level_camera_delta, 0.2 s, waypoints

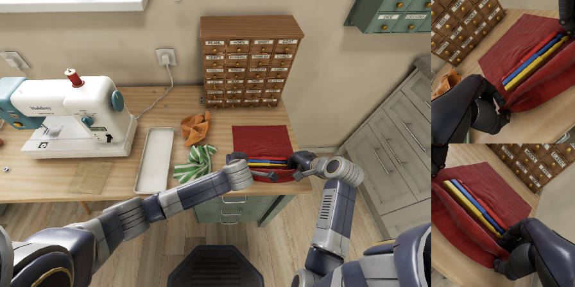R 299 662 331, 0 100 -1, -19 1 98, 24, tips 15 27 125, 21 66 126, 4 66 126, -12 66 122, -28 68 110. L 91 665 329, 0 100 0, -15 0 -99, 0, tips 16 -39 121, 17 -55 122, 7 -44 71, -10 -40 63, -21 -39 57. Base. Head 0 55. Camera 904, 0 82 57, 100 0 0

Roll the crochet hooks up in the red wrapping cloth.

R500504500499500500503t500499500i501503500m500501500r500500500l500500500 L500501500500500500500t500499500i500500501m500500498r500500498l501500498 B500500500
